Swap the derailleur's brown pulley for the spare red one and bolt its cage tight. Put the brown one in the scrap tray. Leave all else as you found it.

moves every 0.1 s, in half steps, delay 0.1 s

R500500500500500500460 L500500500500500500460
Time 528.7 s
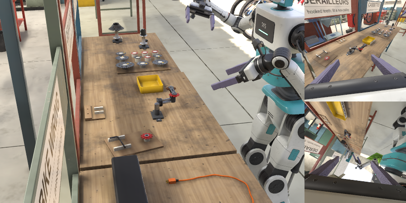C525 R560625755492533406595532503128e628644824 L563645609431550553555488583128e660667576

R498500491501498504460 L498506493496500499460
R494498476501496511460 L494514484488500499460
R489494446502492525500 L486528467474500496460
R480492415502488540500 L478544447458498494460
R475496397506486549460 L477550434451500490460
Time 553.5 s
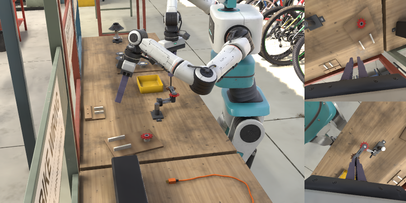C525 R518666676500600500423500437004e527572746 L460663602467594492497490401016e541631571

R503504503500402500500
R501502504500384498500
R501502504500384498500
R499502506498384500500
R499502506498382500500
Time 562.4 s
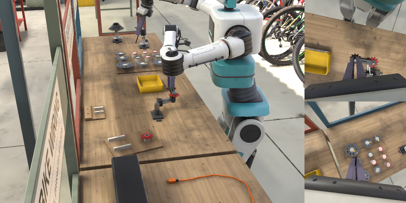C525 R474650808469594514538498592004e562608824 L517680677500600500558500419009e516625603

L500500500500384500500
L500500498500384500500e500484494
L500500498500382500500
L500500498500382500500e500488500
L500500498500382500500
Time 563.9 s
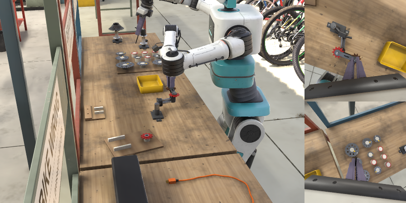C525 R474650808469594514538498592004e562608824 L517680677500600500428499569009e516625603

L502500500500432498506
L502500500500476498500
hold
hold
hold
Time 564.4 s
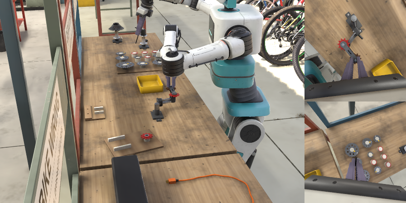C525 R474650808469594514538498592004e562608824 L517680677500600500406500534015e516625603

L498500500500508500500
L498500500500546500500
L500500500500588500500
L500500500500606500500
L500500500500610500500
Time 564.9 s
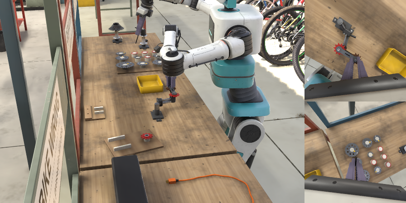C525 R474650808469594514538498592004e562608824 L517680677500600500430500571015e516625603

L500500500500610500500
L500500500500610500500
L500500500500610500500
L500500500500610500500
L500500500502610500500
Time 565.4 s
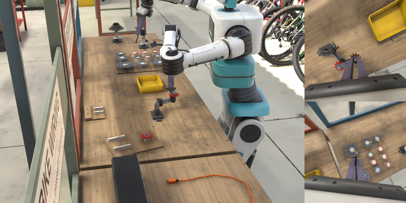C525 R474650808469594514538498592004e562608824 L517680677500600500526500597015e516624603

L500500500502610500500
L500500500500610500500
L500500502500610500500e499488498
L500500502500610500500
L500500500500610500500
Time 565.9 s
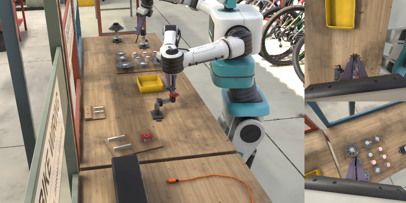C525 R474650808469594514538498592004e562608824 L517680677500600500596500526015e516623603

L500500498500610500500
L500500498500610500500
L500500500500610500500
L500500502500610500500
L500500500500610500500
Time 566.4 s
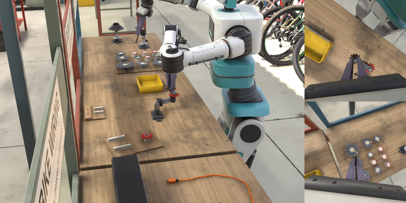C525 R474650808469594514538498592004e562608824 L517680677500600500571500430015e516622602

L500500500500610500500
L500500500500610500500
L500500500500610500500
L500500500500610500500
L500500500500604500485
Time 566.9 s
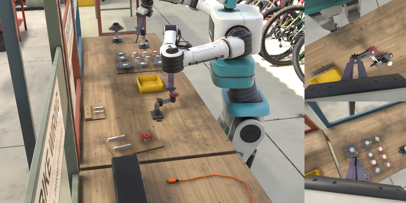C525 R474650808469594514538498592004e562608824 L517680677500600500476500403015e516622602

L500500500500564500500
L500500500500522500500
hold
L500500500
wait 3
L500500500500454500500
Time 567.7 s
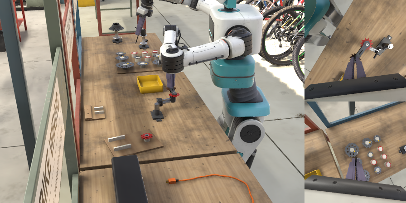C525 R474650808469594514538498592004e562609824 L517680677500600500440500420009e516622602

L500500500500408500500
L500500500500392500500e500496500
L500500500500390500500
L500500500500390500500
L500500500500390500500
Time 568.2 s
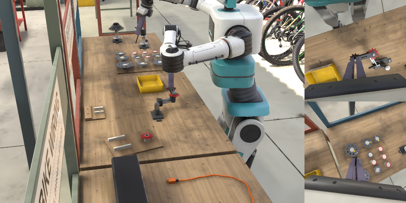C525 R474650808469594514538498592004e562608824 L517680677500600500512500401009e516622602

L500500500500390500500
L500500500500390500500
L500500500500390500500
L500500500500390500500
L500500500500390500500
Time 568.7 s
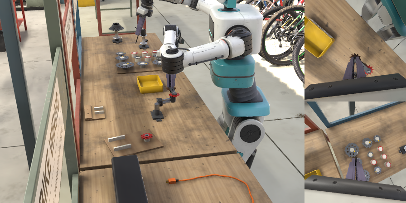C525 R474650808469594514538498592004e562608824 L517680677500600500592500460009e516623603

L500500500500390500500
L500500500500390500500e500498502
L500500500500390500500
L500500500500390500500
L500500500500390500500
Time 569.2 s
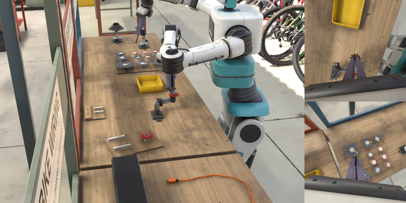C525 R474650808469594514538498592004e562608824 L517680677500600500581500559009e516623603

L500500500500390500500
L500500500500390500500
L500500500500390500500
L500500500500388500500e500500500
L500500500500388500500
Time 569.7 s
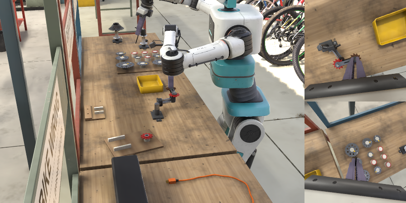C525 R474650808469594514538498592004e562608824 L517680677500600500490500600009e516625603

L500500500500390500500
L500498500500390500500
L500498500500398500510
L500500500500436500506
hold
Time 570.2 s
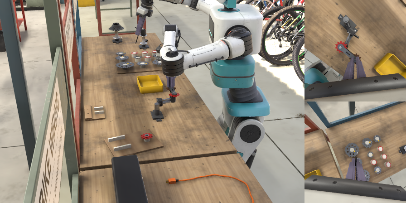C525 R474650808469594514538498592004e562608824 L517680677500600500410500543009e516625603

hold
L500500500500500500500
hold
L500500500500508500500
L500500500500546500500
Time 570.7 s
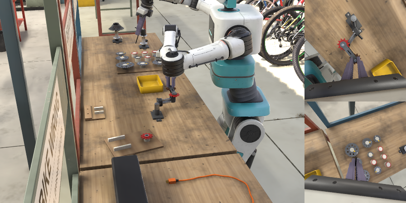C525 R474650808469594514538498592004e562608824 L517680677500600500406500534015e516626603

L500500500500588500500
L500500500500606500500
L500500500500610500500
L502500500500610500500
L502500500500610500500
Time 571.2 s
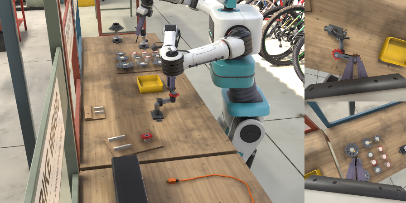C525 R474650808469594514538498592004e562608824 L517680677500600500455500589015e516625603

L500500500500610500500e499490496
L498502500500610500500
L498500500500610500500
L500500500500610500500
L500500500502610500500
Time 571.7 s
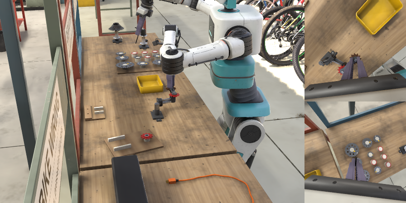C525 R474650808469594514538498592004e562609824 L517680677500600500554500584015e515623603

L500500500500610500500
L500500500500610500500
L500500500500612500500
L500500500500610500500
L500500500500610500500
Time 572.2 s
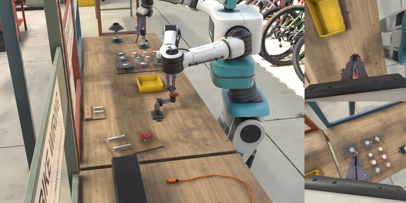C525 R474650808469594514538498592004e562609824 L517680677500600500600500495015e516623603

L500500500500610500500
L500500500500610500500e500490500
L500500500500610500500
L500500500500610500500
L500500500500610500500
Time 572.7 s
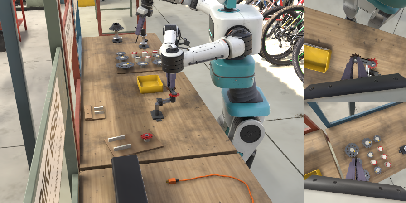C525 R474650808469594514538498592004e562608824 L517680677500600500546500411015e516622602

L500500500498610500500
L500500500500610500500
L500500500500602500485
L500500500500564500500
L500500500500524500500
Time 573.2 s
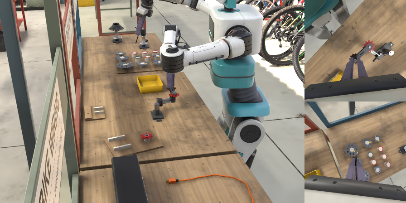C525 R474650808469594514538498592004e562609824 L517680677500600500449500414015e516622602

hold
hold
hold
hold
hold
L500500500500454500500
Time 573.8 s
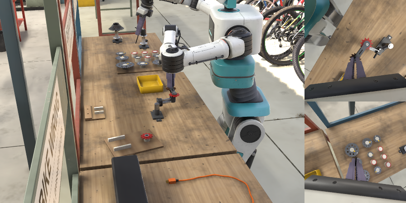C525 R474650808469594514538498592004e562609824 L517680677500600500440500420008e516622602

L500500500500406500500
L500500500500390500500
L500500500500390500500
L500500500500390500500
L500500500500390500500e500496502
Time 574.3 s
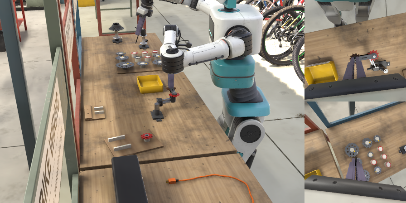C525 R474650808469594514538498592004e562609824 L517680677500600500522500403008e516622602

L500500500500390500500
L500500500500390500500
L500500500500390500500
L500500500500390500500
L500500500500390500500
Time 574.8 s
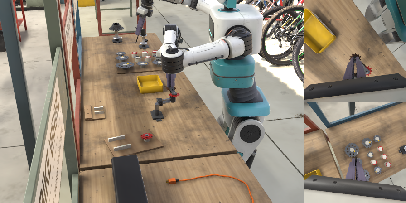C525 R474650808469594514538498592004e562608824 L517680677500600500595500470008e515622603

L500500500500390500500
L500500500502390500500
L500500500502390500500
L500500500500390500500e500496502
L500500500500390500500
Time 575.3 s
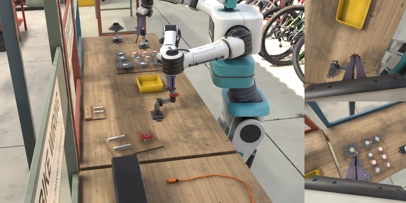C525 R474650808469594514538498592004e562608824 L517680677500600500574500567008e516624602

L500500500500390500500
L500500500500390500500
L500500500500390500500
L500498500500390500500
L500498500500390500500
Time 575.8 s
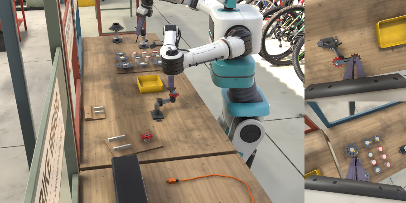C525 R474650808469594514538498592004e562608824 L517680677500600500480500598008e516624603

L500498500500390500500
L500498500500390500500
L500498500500398500510
L500498500500436500507
L500498500500476500500
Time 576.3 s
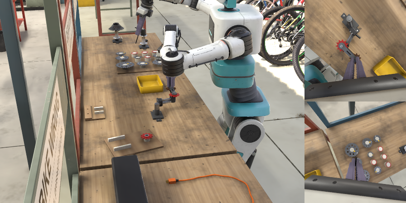C525 R474650808469594514538498592004e562608824 L517680677500600500408500538008e516625603

hold
hold
hold
L500502500500508500500
L500502500500546500500
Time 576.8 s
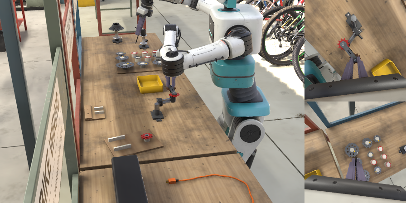C525 R474650808469594514538498592004e562608824 L517680677500600500406500535015e516625603

L500500500500588500500
L500500500500608500500e499486496
L500502498500610500500
L500500498500610500500
L500500500500610500500
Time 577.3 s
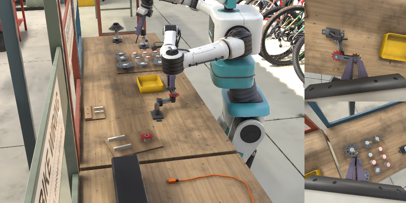C525 R474650808469594514538498592004e562609824 L517680677500600500465500594015e516624603

L500500502500610500500
L500500502500610500500
L500500500500610500500
L500502498500610500500
L500502500500610500500
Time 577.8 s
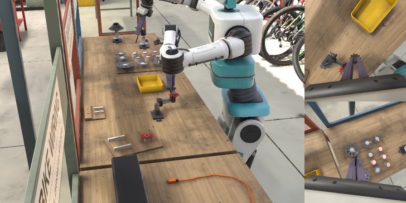C525 R474650808469594514538498592004e562609824 L517680677500600500563500578015e515623603

L500500500500610500500
L500500500500610500500
L500500500500610500500
L500500500500610500500
L500500500500610500500
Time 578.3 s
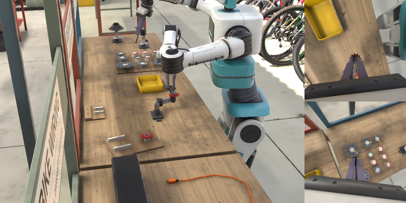C525 R474650808469594514538498592004e562609824 L517680677500600500599500485015e515623603

L500500500500610500500
L500500500500610500500e500492500
L500500500500610500500
L500500500500610500500
L500500500500610500500
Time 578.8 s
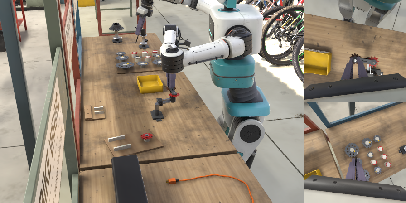C525 R474650808469594514538498592004e562608824 L517680677500600500537500407015e516622603

L500498500500610500500
L500498500500610500500
L500500500500604500485
L500500500500564500500
L500500500500522500500
